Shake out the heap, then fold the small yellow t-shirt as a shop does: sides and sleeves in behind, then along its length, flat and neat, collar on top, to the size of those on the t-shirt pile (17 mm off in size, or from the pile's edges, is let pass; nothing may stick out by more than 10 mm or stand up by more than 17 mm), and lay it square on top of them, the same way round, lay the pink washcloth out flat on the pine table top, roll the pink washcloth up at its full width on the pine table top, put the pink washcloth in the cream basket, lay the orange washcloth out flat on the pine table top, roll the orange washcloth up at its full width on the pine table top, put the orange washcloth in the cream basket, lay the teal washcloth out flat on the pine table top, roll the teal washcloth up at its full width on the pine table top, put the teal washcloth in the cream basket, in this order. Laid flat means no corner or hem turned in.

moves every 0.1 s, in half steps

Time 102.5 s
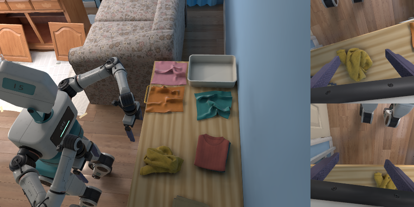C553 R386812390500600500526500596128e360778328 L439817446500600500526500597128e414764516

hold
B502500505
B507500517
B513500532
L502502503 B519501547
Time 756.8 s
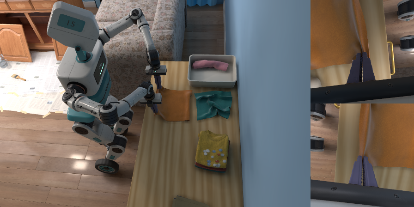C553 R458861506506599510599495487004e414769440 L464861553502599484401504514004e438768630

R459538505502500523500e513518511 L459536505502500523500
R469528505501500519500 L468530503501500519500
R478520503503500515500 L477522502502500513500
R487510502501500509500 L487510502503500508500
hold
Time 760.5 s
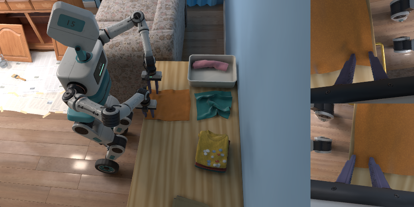C553 R447874507501599511599500487037e415774440 L454874555498599484401501514037e439773631

hold
hold
R500492500502500499496 L498494501500500500496
R501480502502500496500 L497482500499500498500
R501470502504500495500 L499470498499500496500
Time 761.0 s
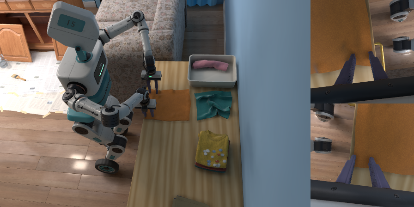C553 R447872507503599511599499487034e414773439 L454872555499599484401501514037e439772631

R500466503504500492500 L499466498500500493507
R500476503504500485500 L496476498498500487500
R498488504504498478500 L495488496495500479500
R491496504502498472500 L489496498493500473500
R483498507500500468500 L482498498491500470500
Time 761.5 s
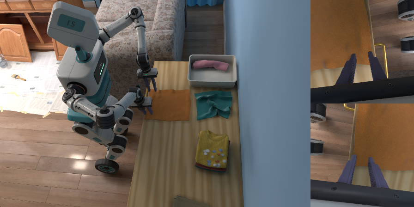C553 R446867508520597514598482488033e409769434 L452867554515597481402517513034e436767634

R475498510501500470504 L474498499492502471500
R473498510500498473500 L472498498493502473500e501504504
R476500507501498477500 L476498497495500479500e504508495
R482498506501500484500e503508500 L482498498495500486500e503510498
R491498504500500493504 L490500500497500492500
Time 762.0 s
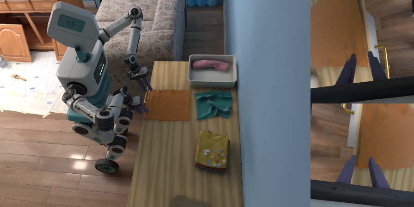C553 R440866510540590515591461488037e409771433 L446866554534591475408538512034e436768635

R497500502500500497497 L497500500
R500502500
hold
R500500500498500501507
hold
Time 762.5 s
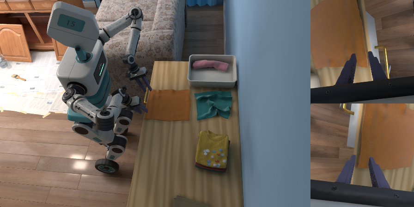C553 R440866510542589515590459488037e409771433 L445866554536590474409540512034e436768635

hold
hold
hold
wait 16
R501504502500500497504 L500504500499500498504
R502508503501500494500 L502508499499500496500
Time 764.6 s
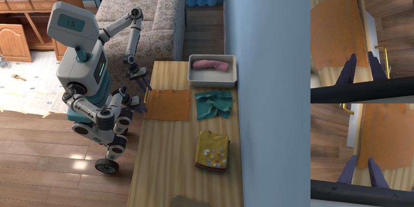C553 R440866510543589515590459488034e409772433 L445866554536589474409540512034e436769635

R502512503500498493500 L503514500499500491500
R505516504500498490500 L504516502497502490500e503538505
R506520505502500489500 L506518501497502490500e503550508
R506520505501500487500 L507520500498500487500e506552505
R507520503501498487500 L507522500497500485500e505550504
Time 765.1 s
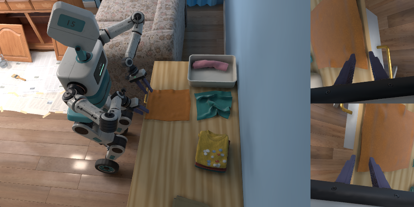C553 R441871511551585515586450488038e412779435 L447871554545585472414550512038e438779636

R504522502500498490500e503542498 L504522499496502488500e499548506
R503520500500500493500e498542494 L504520499e499538506
R503518500e497534495 L504518499e500530503
R504514499 L504514499
R503512498 L506512501
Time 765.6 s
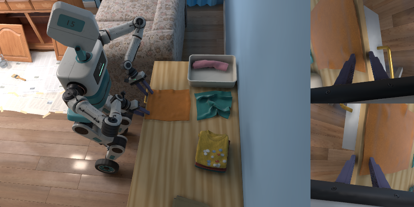C553 R442876512556582516583445489038e412788434 L447876554549582470417554512038e438788637

L506508501
hold
hold
hold
R502502499500500500490 L504504499500498497491
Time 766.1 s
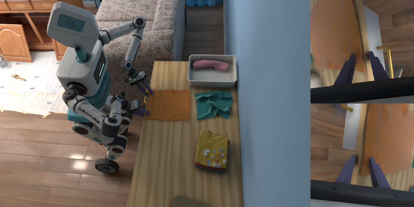C553 R442876512556582516583445489038e412788434 L447876554549582470417554512038e438788637

R500502500
L503504500
R498502501498502501500 L503504500500498500500
hold
hold
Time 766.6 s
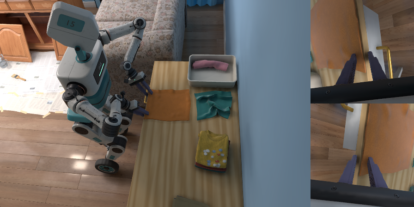C553 R441876512556582515583445489031e412788434 L447876554550582471417555511033e438789637

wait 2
R502502499501500502489 L504502499500500500486
R500500500
R500500500 L503500500
R498500501500498500500 L501500502
hold
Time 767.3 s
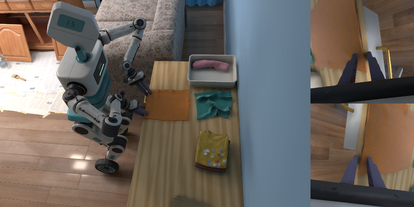C553 R440875512555582515583446489022e412788434 L446876554552580470418556510024e438790637

L507502500501502504500
hold
L507504500501500502495
hold
hold
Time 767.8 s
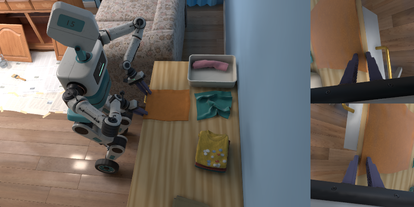C553 R440875512555582516583446489022e412788434 L446875554550582471417555511023e438789637

R502502499500502500488 L507502500500500500490
R499500498 L506502501
R497500500 L506502501501500502491
R497500500 L506502501
hold
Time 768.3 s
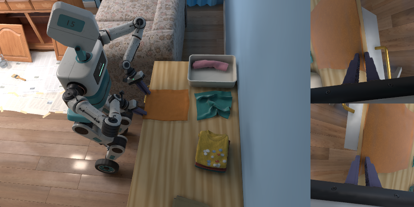C553 R439875512556582515583445489012e412788434 L445875554549582470417554511015e438789637

hold
L507504500500498500495
hold
L508504501500500500504
hold
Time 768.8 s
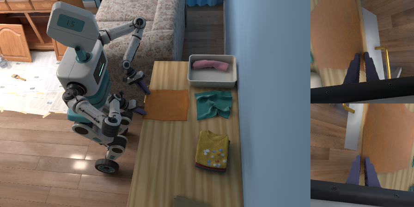C553 R439875512555582515583446489011e412788434 L445875554549582470417554511013e438789637

hold
R503502500502500499497 L508502501502498499506
R503500500 L507500500
R500500500500500500500 L507498500500500497506
R500498500 L506498501500500497500
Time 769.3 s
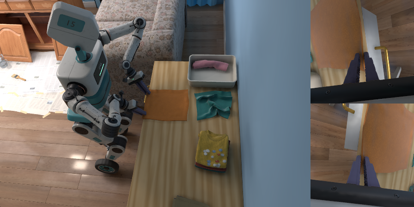C553 R439874512556582516583445488009e412788434 L445875554550582471417554511012e438789637

hold
R503500500500500500497 L507498500502500499506
hold
L507498500500500497506
hold
L508498501499500498506
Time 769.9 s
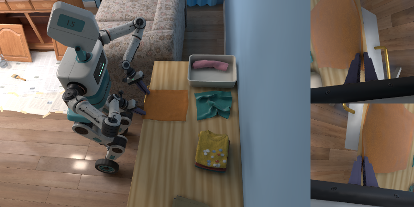C553 R439874512556582515583446488006e412788434 L444874554549582471417554511010e438789637

hold
hold
R503500500 L507498500500498497506
hold
L506498501
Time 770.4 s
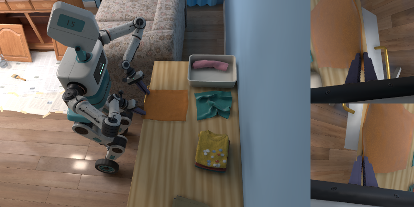C553 R439874512556582515583445488005e412788434 L444874554549582471417554511009e438789637

R498502501
R496502501 L503498500502500499506
hold
L503498500500500497506
hold
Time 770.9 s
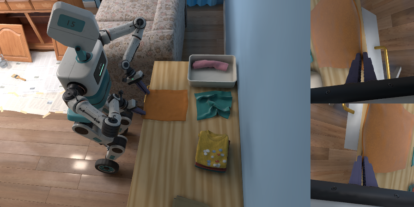C553 R439874512556581515583445488005e412788434 L444874554550582471417555511007e438789637

R498502501 L503498500500500500506
L503498500500500500500
L503500500500500500506
L500504500500500500506
hold
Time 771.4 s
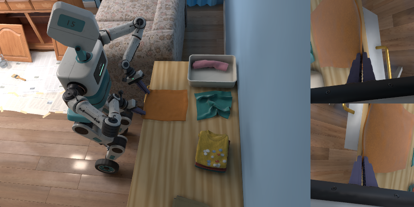C553 R439874512556581515583445488005e412788434 L445873554551581471417555511004e438789637

L498504501501500502506
hold
hold
R498498501500498507492 L496502501501500509492
R497494500500498514500 L493498500502502516500
R497492500502500520500 L490496500502502523500
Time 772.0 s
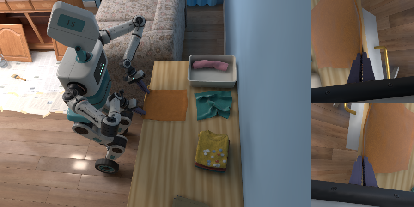C553 R438873512550585516587451489004e411785433 L444873554545585471414549512003e438786638

R496490501504500527500 L491492501503502528500e491454511
R496488501507500530500 L494488502503502532500e489448513
R497488500506498533500 L496488501503500535500e489452513
R502488499507498534500 L500490500501500536500e490462507
R504490499507500534500 L504490499501500536500
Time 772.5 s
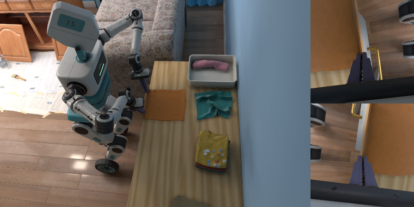C553 R438870512524595522597479488003e408775431 L443870555517595473403521513003e435775641

R506492498507500534500e498480504 L507490500500500534500
R509492499509500533500 L509492499500500534500
R512492499509500533500 L509494499501500536500
R510494497507500534500 L509494499503500535500
R510498497507500534500 L509496499502500533500
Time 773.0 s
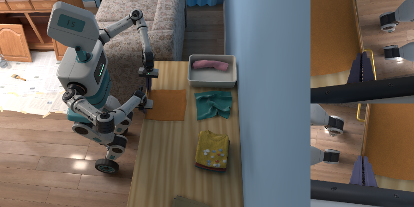C553 R441868511493595529599511487003e408775432 L446868554486596474401489513003e436776639

R509498499507500534500 L509498499500500534500
R507498500507502534500 L509500499501500536500
R507500500507502534500 L510500500500498534500
R508500497507500534500 L507500500502498533500
R506500498506500533500 L507500500502498533500e518528460
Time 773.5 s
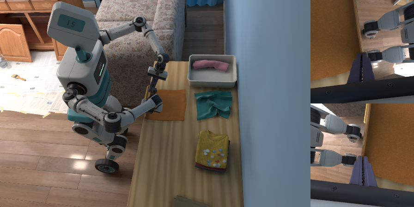C553 R443867511464586536590543488003e415784438 L449868554455586474410457512003e440784632

R506500498506502533500 L507500500502498533500
R509502499506502533500 L507500500502498533500
R510502497506502533500 L510502500503500535500
R515500497505502531500 L514500500503500532500
R519500496504502519500 L519500499502498520500
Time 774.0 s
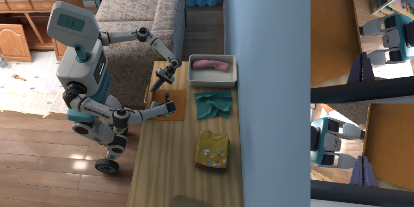C553 R446867511441569542573568490003e422794450 L452867553432569475428432510003e444794618

R522502497501500509500 L523500498
R525502497 L525502497
R525504497499500498500 L526504499
R524506495499500496500 L523506498500500497500
R519508496498500494500 L519508499500500493500
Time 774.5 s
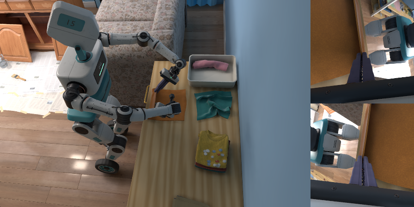C553 R452868510441568542572568491003e425797458 L458868553431568475428431509003e445798610

R513508498499500491500 L513510498499500491500
R509508499499500491500 L510510500500500493500
R506506498 L506506501499500496500
hold
hold
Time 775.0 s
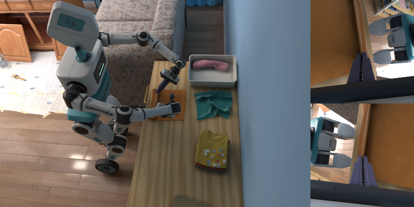C553 R454870510444572542576564490003e425797458 L460870552435572474424435510003e445797610

hold
R502500499499500498515 L503498500502500499515
R505498497499500498510 L506498498500500497510
R508498497500500497500 L506498498
L507496500499500498500
R503498500
